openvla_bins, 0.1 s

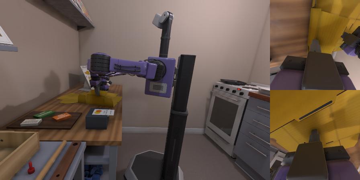R -294 71 1172, -8 97 23, -90 -17 40, 0. L -291 29 1004, -3 89 46, 19 -45 87, 0. Base. Camera 377, 7 -97 -23

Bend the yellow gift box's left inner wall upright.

128 128 128 128 128 128 0 125 113 123 116 130 131 1 128 128 128
